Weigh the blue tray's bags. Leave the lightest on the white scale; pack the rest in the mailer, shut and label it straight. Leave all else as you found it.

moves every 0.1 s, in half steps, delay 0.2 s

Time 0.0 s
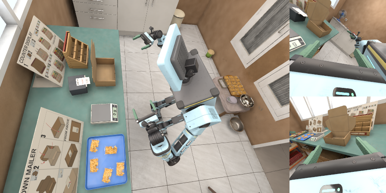C560 R527706480422508438437497578110e631745500 L537701342465510593583458536110e599757272

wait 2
R494500502503502501500
R487500504506502506500
R479498507509504510500
R471496509513508515500
R466496511516510518500
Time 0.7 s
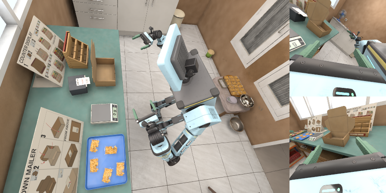C560 R525706480421507439438494578110e630745500 L537701342465510593583458536110e599757272

R458494513521510521500
R450490516527512525500
R445486517530516528500
R440482517536518533500
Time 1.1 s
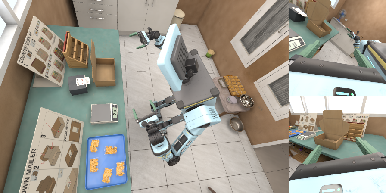C560 R516704483416504445447472580110e625747501 L537701342465510593583458536110e599757272

R436476516541520535500
R434470517546522538500
R435462514551524541500
R436452510556526545500
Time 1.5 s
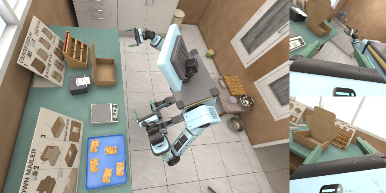C560 R505701486411496455465444575110e615748504 L537701342465510593583458536110e599757272

R439442505559528548500
R443434499564530551500
R451426492569532554500
R461420483572536557500e436484510
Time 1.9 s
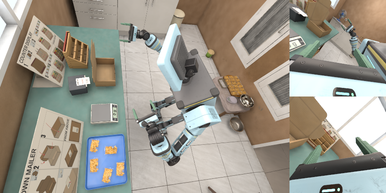C560 R489689488407478469508410542110e603747507 L537701342465510593583458536110e599757272

R471414474576538560500e435484508
R480408462579540563500
R491408452579542565500
R504412440581542569500
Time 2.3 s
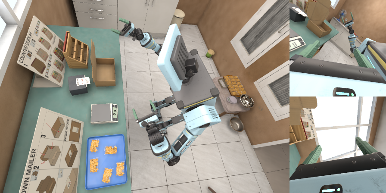C560 R480671484416453474552417481110e589743510 L537701342465510593583458536110e599757272

R517418428581544571500
R527428418582544575500
R533442412582544579500
R538460406580542582500
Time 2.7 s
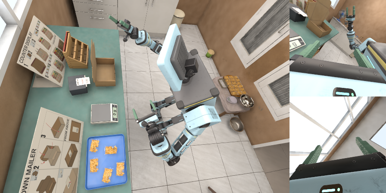C560 R482652470437432462565480427110e576736512 L537701342465510593583458536110e599757272

R541480405578538582500
R542500407579536584500
R537520413577532583500
R532538423575528583500
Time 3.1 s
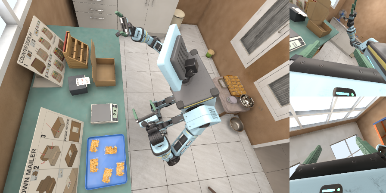C560 R491644449466433434527560425110e567725514 L537701342465510593583458536110e599757272

R526554435572522582500
R518566450571518578500
R513574467570512574500
R506580486568508569500
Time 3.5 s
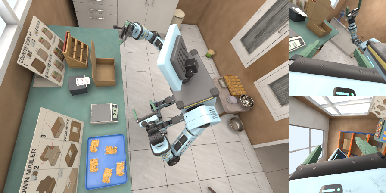C560 R497654433485462409465588469110e564714517 L537701342465510593583458536110e599757272

R498582501566504563500e510450512
R494580514562502556500e511454509
R493574530557498549500e511462507
R491572538556496543500e513468507
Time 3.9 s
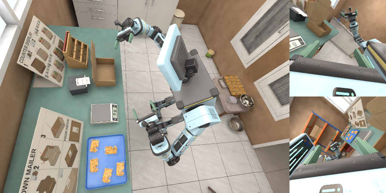C560 R498671431489504401423563512110e565703519 L537701342465510593583457536110e598757272

R489566545551496536500e513472507
R490556549548496531500e512476505
R492548549541494525500e514482504
R494540548536494520500
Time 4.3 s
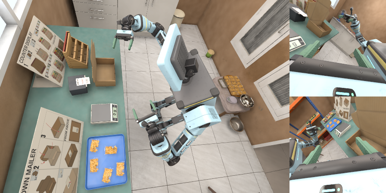C560 R496686439485539409408527527110e568696520 L537700342465510593583458536110e599757272

R495534544532496515500
R497526537526496511500e507492502
R499518530519496509500e503494501
R498512521513498507500e503494501
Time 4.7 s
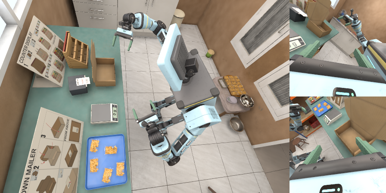C560 R494695449481559421404506528110e570691521 L537701342465510593583458536110e599757272

R499506511507500502500e503500501
R501502504e498500501
hold
hold
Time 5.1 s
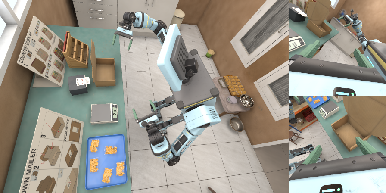C560 R494697453479564426404500527110e571690521 L537700342465510593583458536110e598757272

hold
R500494500e500496500 L500494500e504488492
R500480500501500502500e500486500 L500480500e510468478
R502464499e497480499 L502464499e512448471
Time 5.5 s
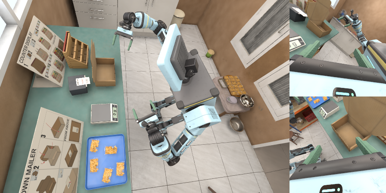C560 R494697453480564426404500527110e571690521 L537700342465510593583457536110e599757272

R502454499e486490494 L502452499e509436470
R500446500e476500491 L500446500501500502500e504434473
R498452501e478498490 L498454501e504442480
R497462499e486488494 L500462500e507450487
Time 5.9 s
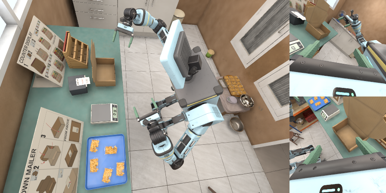C560 R494688453479564426404499527110e570688521 L537691342465510593583458536110e600746267

R499466498e492480494 L502464499e510452491
R500464500e492478494 L500464500e511448488
R498468501e497474497 L498470501e513448488
Re502476499 L498484501499500498500e517458488
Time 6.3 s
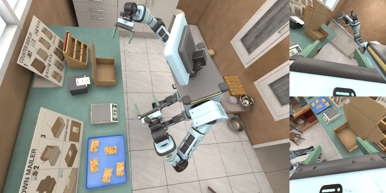C560 R494679453479564426404499527110e566685519 L537682342465509593584458535110e601735263

R499498498499500498500 Le512480492
hold
R500500500
hold
